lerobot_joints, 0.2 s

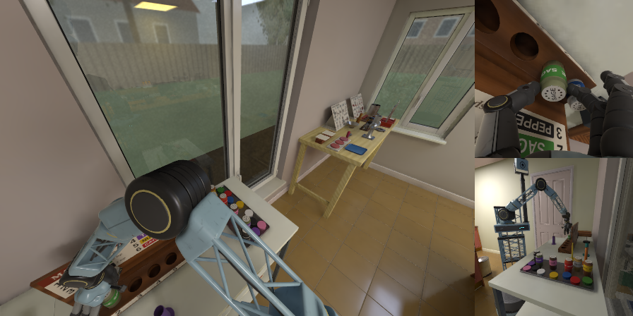R joints -66 49 24 95 -32 28 -73, 142 775 115, -2 24 -97, -100 0 2, 48, tips 0 -37 175, 30 95 176, 0 34 177, -30 99 175. Torso joints 706. Base. Camera 27 219 929, 81 14 -57, 17 -99 0
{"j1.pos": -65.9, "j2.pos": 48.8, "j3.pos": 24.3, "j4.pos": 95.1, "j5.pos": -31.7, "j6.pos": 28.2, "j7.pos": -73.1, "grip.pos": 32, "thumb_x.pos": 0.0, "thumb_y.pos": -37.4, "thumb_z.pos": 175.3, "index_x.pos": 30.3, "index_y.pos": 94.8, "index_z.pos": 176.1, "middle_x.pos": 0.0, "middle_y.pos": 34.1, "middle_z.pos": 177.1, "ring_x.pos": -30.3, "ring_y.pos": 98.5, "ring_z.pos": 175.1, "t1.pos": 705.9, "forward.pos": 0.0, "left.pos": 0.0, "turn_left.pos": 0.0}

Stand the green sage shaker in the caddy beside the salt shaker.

{"j1.pos": -66.2, "j2.pos": 49.5, "j3.pos": 23.7, "j4.pos": 95.2, "j5.pos": -32.2, "j6.pos": 27.1, "j7.pos": -72.7, "grip.pos": 22, "thumb_x.pos": 0.0, "thumb_y.pos": -18.2, "thumb_z.pos": 170.4, "index_x.pos": 30.3, "index_y.pos": 94.4, "index_z.pos": 176.3, "middle_x.pos": 0.0, "middle_y.pos": 6.2, "middle_z.pos": 168.2, "ring_x.pos": -30.3, "ring_y.pos": 98.9, "ring_z.pos": 175.0, "t1.pos": 706.0, "forward.pos": 0.2, "left.pos": 0.0, "turn_left.pos": 0.0}
